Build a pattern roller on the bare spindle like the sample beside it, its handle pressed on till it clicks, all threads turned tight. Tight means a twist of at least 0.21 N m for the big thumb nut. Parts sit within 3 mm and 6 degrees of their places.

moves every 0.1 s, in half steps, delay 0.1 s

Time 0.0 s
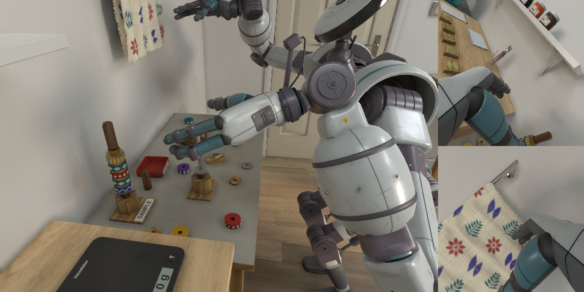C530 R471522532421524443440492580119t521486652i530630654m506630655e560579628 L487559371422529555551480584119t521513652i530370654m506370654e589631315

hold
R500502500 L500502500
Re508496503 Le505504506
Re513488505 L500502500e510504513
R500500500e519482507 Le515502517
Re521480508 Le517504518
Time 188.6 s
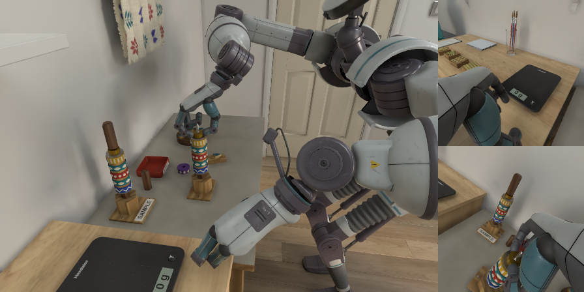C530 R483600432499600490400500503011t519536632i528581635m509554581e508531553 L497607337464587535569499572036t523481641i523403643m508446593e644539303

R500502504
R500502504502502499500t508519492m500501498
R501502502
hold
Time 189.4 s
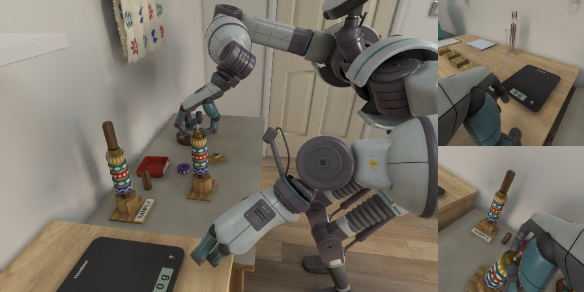C530 R483600432498600491401500517012t522536632i528581635m509556578e507530548 L497607337464587535569500572036t523481641i523403643m508446593e644539303

R502500499502526499500t507519492
hold
hold
hold
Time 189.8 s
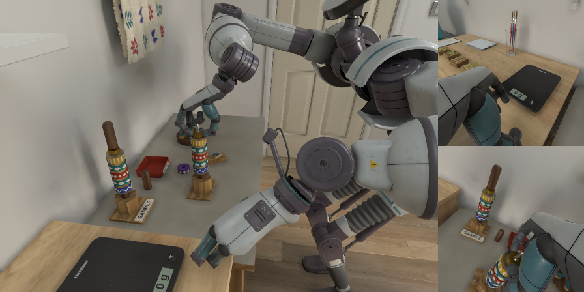C530 R483600432497600492404499527012t521536632i528581635m509556578e507529544 L497607337464587535569500572036t523481641i523403643m508446593e644539303

R501500502t506513495i501487494
R501498502t501503499i500497499
Rt500499500i500501500
R499496503
R500484504t500499500
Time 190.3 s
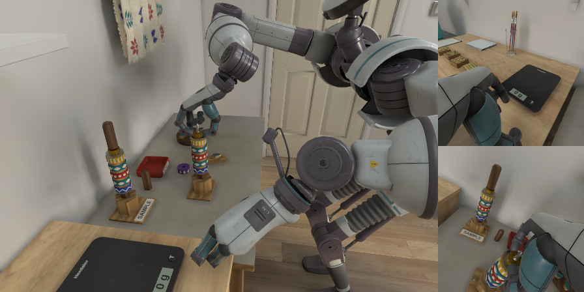C530 R483600432498600492404500528014t521535633i529582635m509556578e507529544 L497607337464587535569500572036t523481641i523403643m508446593e644539303

R501468506t500499500i500501500
R498442510498498501500t500496500i500504500e513468523
R490426516496492500500t501492501i498508500m500499505e519464535
R463424524491484500500t502493501i497507500m500499507
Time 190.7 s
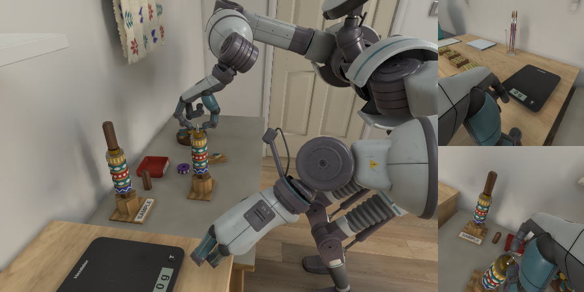C530 R482590434497600491403500526020t521530633i528586635m509555579e509524548 L497607337464587535569500572036t523481641i523403643m508446593e644540303

R435442531486476498500m500500507
R412490528483470497500t502499500i498501500m500500508
R405534523481468498500m500500507e505570577
R409570514479466499500m499500506e502586565
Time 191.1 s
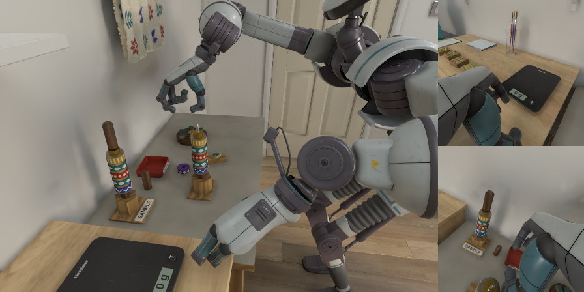C530 R467585439502598481400503507025t523526634i525590635m509554590e511531562 L497607337464587535569500572036t523481641i523403643m508446593e644540303

R418582510477466498500e504594560
R425590509477466498500e503600549
R423592510475468499500e504604542
R422588508475468499500e506598531
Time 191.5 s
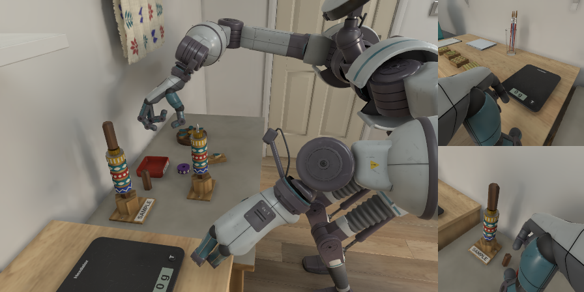C530 R452601440510594468402505483026t524526634i525590635m508555593e512549572 L497607337464587535569500572036t523481641i523403643m508446593e644540303

R425596509477468498500e504598518
R426592506478468500500e502590504
R430598506478470500500e502600495
R442596503479476499500e499592483
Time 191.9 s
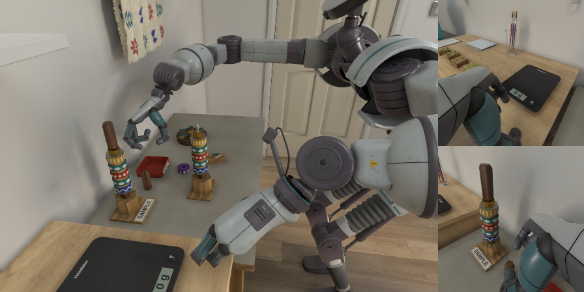C530 R438619441520589459408503461026t524526634i525590635m508555593e512567573 L497607337464587535569500572036t523481641i523403643m508446593e644540303

R455590503484482499500
R476572500491490500500
R491550500
R500524500
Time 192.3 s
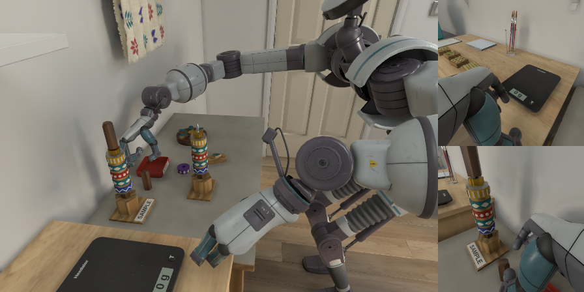C530 R432633441525585454412501453026t524526634i525590635m508555593e512580569 L497607337465587535569500572036t523481641i523403643m508446593e644539303

hold
hold
hold
R506510488
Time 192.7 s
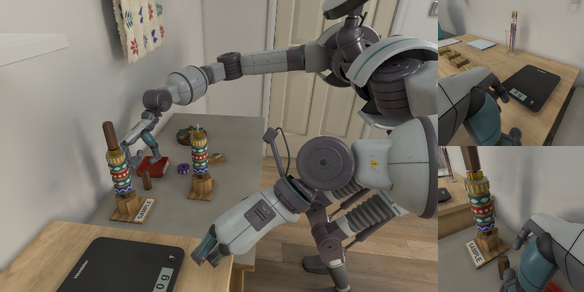C530 R432634441524586454411500454026t524526634i525590635m508555593e512580570 L497607337464587535569500572036t523481641i523403643m508446593e644539303

R511520477
R515534471
R512542474e497516484
R508544485e499516489
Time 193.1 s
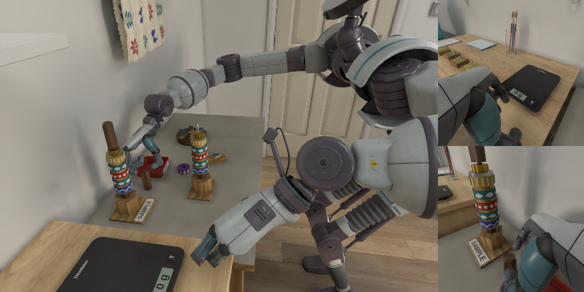C530 R434640436524586454411500454026t524526634i525590635m508555593e512583567 L497607337464587535569500572036t523481641i523403643m508446593e644539303

R504536494e501516493
R500522500e501510497
hold
hold
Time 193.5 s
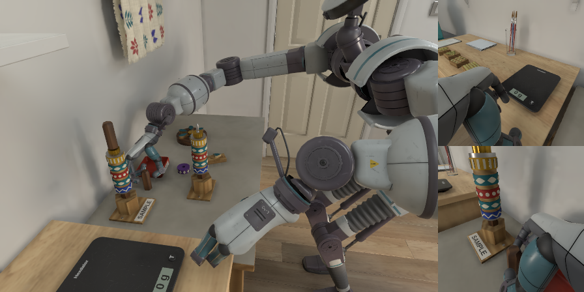C530 R435645435524586454411500454026t524526634i525590635m508555593e512585566 L497607337464587535569500572036t523481641i523403643m508446593e644540303

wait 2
Rt500504500i500496500
R500498500t500506500i500495500
Ri500495500
R500500500i501495500
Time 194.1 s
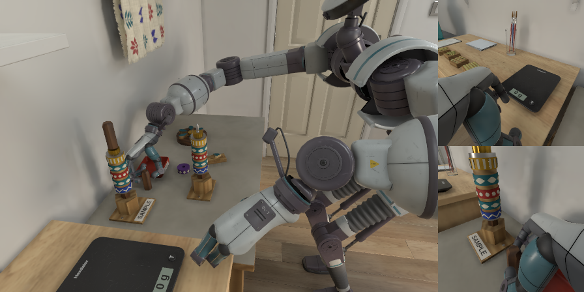C530 R435644435524586454411500454018t524531634i525585635m508555593e512585566 L497607337464587535569500572036t523481641i523403643m508446593e644540303

Ri501495500
Rt500501500i500495500
R500502500t500502500i500495500
Rt500503500i500495500
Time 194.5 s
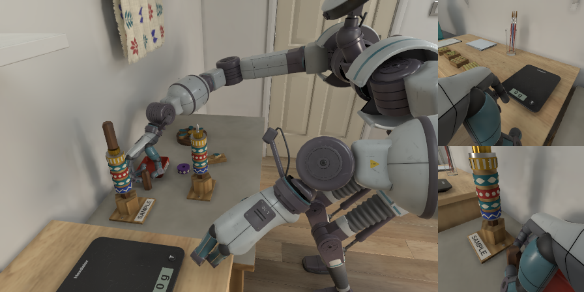C530 R435645435524586454411500454014t524533634i526580636m508555593e512585566 L497607337464587535569500572036t523481641i523403643m508446593e644540303

Rt501504500i501495500
Rt500499499i500499499
Rt501507497i502493496m501500498
R500498500t502515493i503486492m501499496
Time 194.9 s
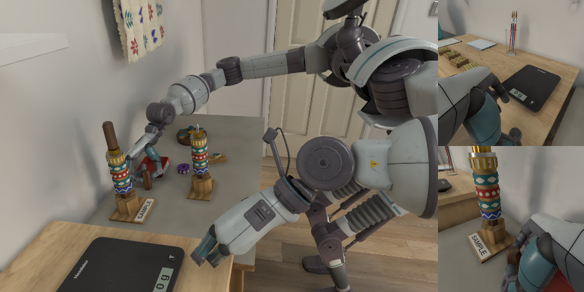C530 R435645435524586454411500454011t524534633i526577635m508555592e512585566 L497607337464587535569500572036t523481641i523403643m508446593e644540303

R500486500t502521491i503481490
R503470501t502519492i503481490m500500496
R509452500500502500500t502520491i504479489m500500496
R520436500500504500500m500500496
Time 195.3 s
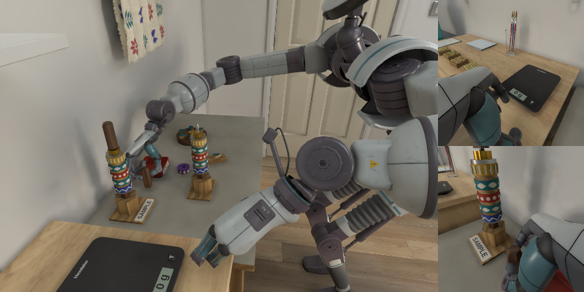C530 R435640435524586454411500454008t524537633i528577636m509554587e512583567 L497607337464587535569500572036t523481641i523403643m508446593e644540303

R534420497500506500500m500500496e502448528
R549410497500508500500e505440533
R556406496500510500500m500500496e507440534
R556406498500512500500e507444528
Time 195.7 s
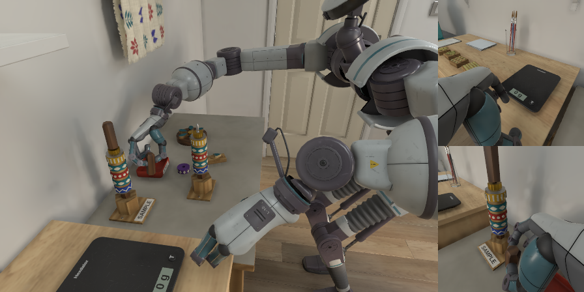C530 R444623435521585452409500459007t523537633i535576636m509554583e513572573 L497607337464587535570500572036t523481641i523403643m508446593e644540303

R556408498500510500500t505519491m500501497e507446525
R556406496499510498500e508448521
R557404495499510498500e507448514
R556404496502510499500e506446513
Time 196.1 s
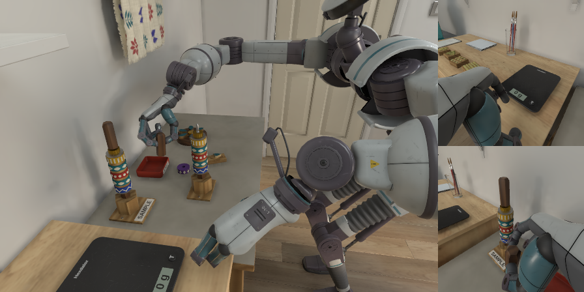C530 R455604434517585451406500467008t524537633i535576636m509555580e515562578 L497607337464587535569500572036t523481641i523403643m508446593e644539303

R557408495502510499500e506448513
R559408494502508499500t505519491i496479487m500501499e505444506
R561408493e507442506
R565414493500498500500
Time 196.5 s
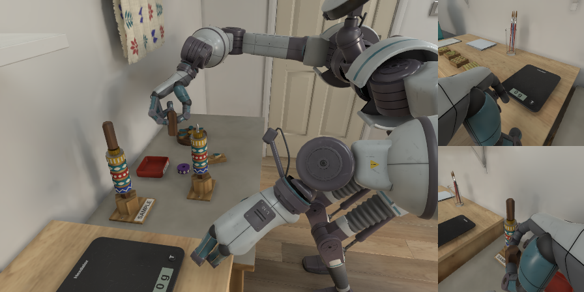C530 R466585433514586450404500473009t526537633i529577636m509556579e516550580 L497607337464587535569500572036t523481641i523403643m508446593e644539303

R571438491499490498500i502480488
R573462490499488498500
R558486492499490498500e505486506
R539502495
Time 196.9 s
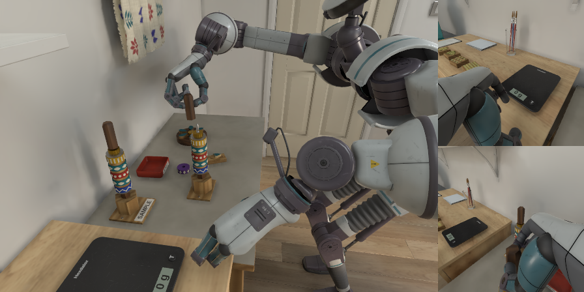C530 R480576432517585451406500467010t527536633i527577635m509556579e517546582 L497607337464587535569500572036t523481641i523403643m508446593e644539303

R521506497
R508502498
hold
hold
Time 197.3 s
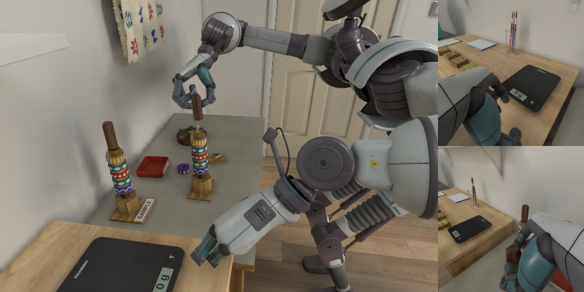C530 R483577432517585451406500466010t527536633i527577635m509556579e517546582 L497607337464587535569500572036t523481641i523403643m508446593e644540303

hold
R500504500503498501500
R497508499502496504500
R497512499502494504500
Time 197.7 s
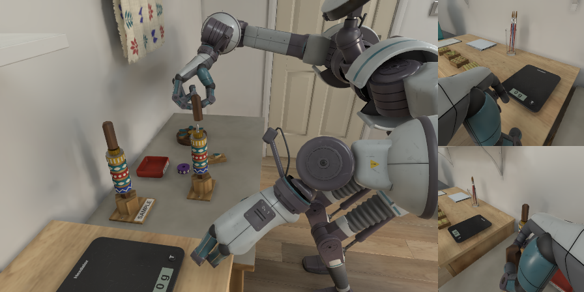C530 R483578432517586452406499465010t527536633i527577635m509556579e517546582 L497607337464587535569500572036t523481641i523403643m508446593e644540303

R498514501502494504500
R498514501502494504500
R500516500502496504500
R500520500502498504500
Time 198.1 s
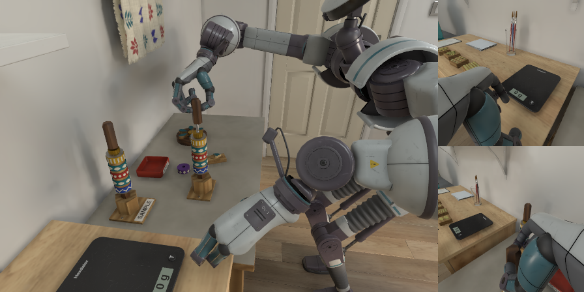C530 R482581432517587453408498462010t527536633i527577635m509556579e517548582 L497607337464587535569500572036t523481641i523403643m508446593e644540303

R500522500
R500524500
R500520500
R500514500
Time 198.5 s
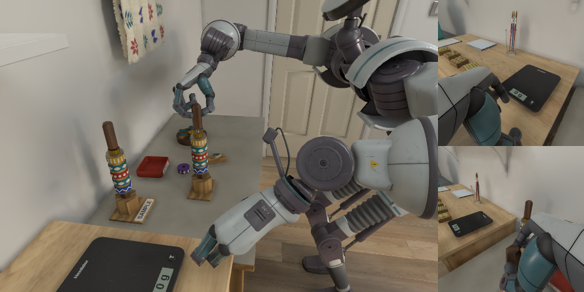C530 R483585432516587454408497461010t527536633i527577635m509556579e517550582 L497607337464587535569500572036t523481641i523403643m508446593e644540303

hold
hold
Rt501520491
hold
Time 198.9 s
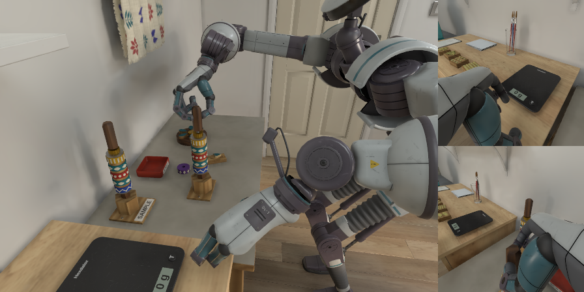C530 R482586432516587454408497461010t527536633i527577635m509556579e517551582 L497607337464587535569500572036t523481641i523403643m508446593e644540303

hold
R500506500
R500514500e501504502
R500520500e501506502
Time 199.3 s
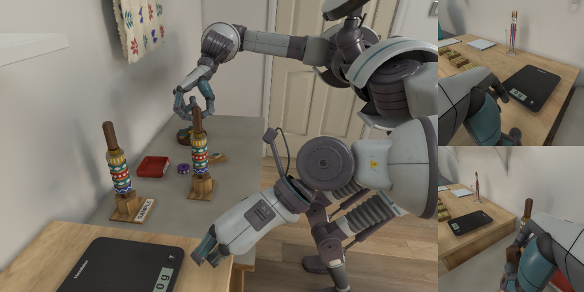C530 R483587432516587454408497461010t527536633i527577635m509556579e517551582 L497607337464587535569500572036t523481641i523403643m508446593e644540303

R500526500e500506500
R500532500
R499536498t500520491i504480490
R499536498
